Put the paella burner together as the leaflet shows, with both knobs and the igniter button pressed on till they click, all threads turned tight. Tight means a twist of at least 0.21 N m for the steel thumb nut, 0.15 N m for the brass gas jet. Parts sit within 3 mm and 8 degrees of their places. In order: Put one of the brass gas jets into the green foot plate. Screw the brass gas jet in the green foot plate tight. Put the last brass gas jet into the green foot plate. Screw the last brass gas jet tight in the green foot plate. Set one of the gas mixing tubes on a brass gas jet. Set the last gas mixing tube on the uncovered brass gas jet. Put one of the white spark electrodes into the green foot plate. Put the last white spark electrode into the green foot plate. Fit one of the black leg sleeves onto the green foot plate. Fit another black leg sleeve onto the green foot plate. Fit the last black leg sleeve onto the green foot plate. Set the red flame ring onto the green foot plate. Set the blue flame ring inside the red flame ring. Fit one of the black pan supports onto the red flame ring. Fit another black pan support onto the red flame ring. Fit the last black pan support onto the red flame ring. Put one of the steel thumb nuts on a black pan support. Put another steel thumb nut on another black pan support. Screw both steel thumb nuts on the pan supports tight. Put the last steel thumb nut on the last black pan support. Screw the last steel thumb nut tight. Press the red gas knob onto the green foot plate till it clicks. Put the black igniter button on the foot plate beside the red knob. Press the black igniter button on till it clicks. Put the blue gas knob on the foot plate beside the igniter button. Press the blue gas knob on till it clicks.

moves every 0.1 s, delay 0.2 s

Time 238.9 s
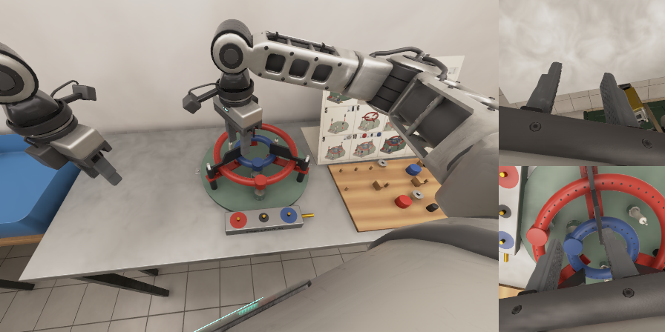C552 R503584333500600500439500580045e571542325 L426581306500600501594500467045e383539249 E478552

R561503507499497499500
R560503507499498499500
R556506507500498500500
R553510507500498500500
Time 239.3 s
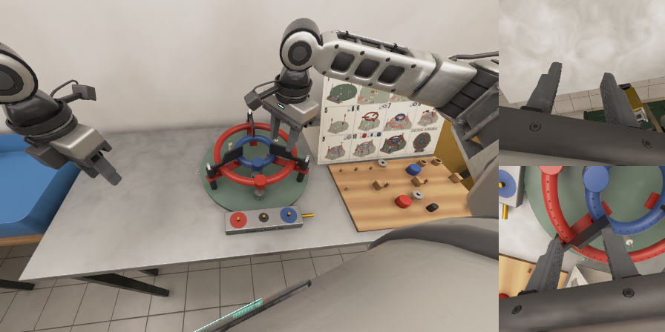C552 R527585336500600500437500577045e595540313 L426581306500600501594500467045e383539249 E478552

R553515507500498500500
R556520507500498500500
R557522507500498499500
R557522507500498499500
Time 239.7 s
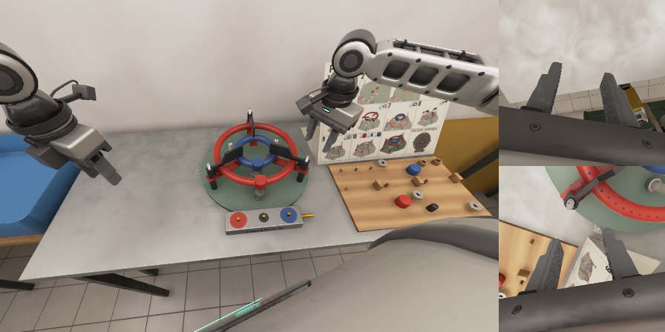C552 R551592339499600500434500575045e611536298 L426581306500600501594500467045e383539249 E478552

R557521508500497500500
R558521507
R557521507500498500500
R556521507500497500500
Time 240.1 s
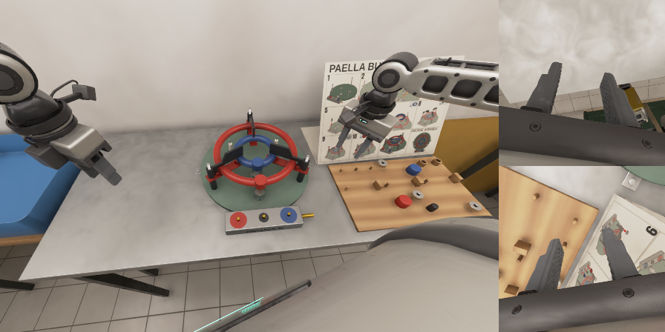C552 R577601342500600499432500573045e618530286 L426581306500600501594500467045e383539249 E478552

R555522507
R552522507501498500500
R540519505
R525515503500499499500
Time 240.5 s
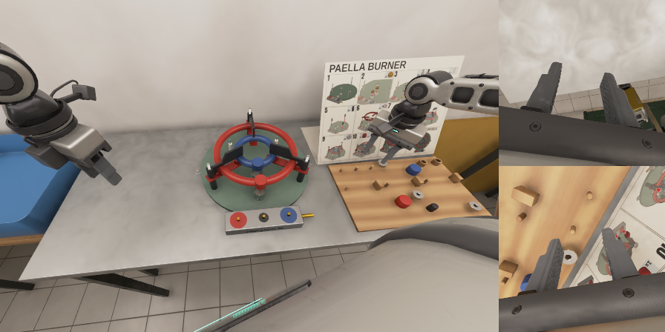C552 R601611345499600499429500571045e620528282 L426581306500600501594500467045e383539249 E478552

R511509501500499499500
hold
R500500500
hold
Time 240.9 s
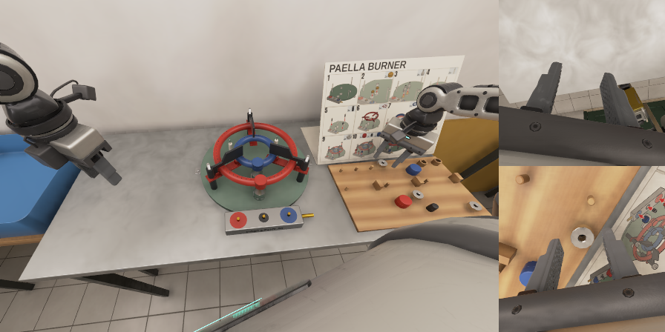C552 R608615346500600499428500570045e619528283 L426581306500600501594500467045e383539249 E478552

hold
hold
hold
R499500500
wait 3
R500507501
